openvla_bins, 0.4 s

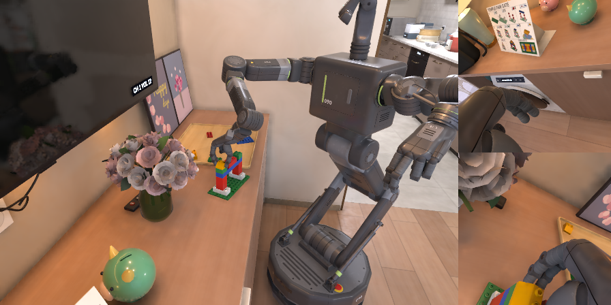R -30 40 1100, -3 89 45, -85 -26 47, 25, tips 14 25 124, 24 65 125, 7 66 125, -10 43 56, -22 42 51. L 395 62 653, 0 88 47, 84 -25 47, 77, tips 15 0 124, 24 -93 126, 6 -93 125, -10 -40 66, -21 -39 60. Base. Camera 692, 0 -88 -47

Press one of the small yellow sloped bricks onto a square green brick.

127 123 124 128 128 128 34 124 100 138 132 143 133 129 141 134 128 128 128 128 128 128 127 128 128 128 128 128 205 128 128 128 128 128 128 128 128 128 128 128 128 128 128 128 128 128 128
